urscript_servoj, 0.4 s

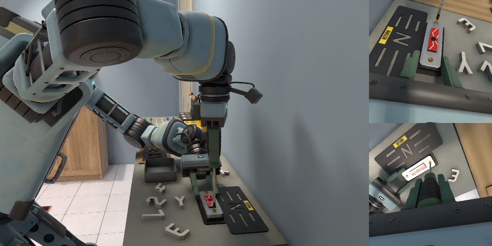R joints -18 121 49 118 -73 79 -106, 445 -317 166, 1 0 -100, -42 -91 -1, 29. L joints 74 1 -62 80 -103 52 -44, 457 -212 20, -9 -86 -50, -99 11 -1, 42. Torso joints 378. Base. Camera 235 -927 381, 22 95 -22, 97 -23 -1
servoj([-0.3108, 2.1072, 0.8602, 2.0509, -1.2765, 1.3717, -1.8541]) # right
rq_move(188) # right
servoj([1.2998, 0.0121, -1.0839, 1.3978, -1.7946, 0.9126, -0.7597]) # left
rq_move(159) # left
set_torso([0.378])
set_base([0.000, 0.000, 0.0000])

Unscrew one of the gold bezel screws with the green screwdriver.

servoj([-0.2560, 2.1196, 0.7921, 2.0599, -1.2547, 1.3340, -1.0136]) # right
rq_move(255) # right
servoj([1.3005, 0.0121, -1.0845, 1.3987, -1.7962, 0.9129, -0.7571]) # left
rq_move(185) # left
set_base([0.000, 0.000, 0.0001])
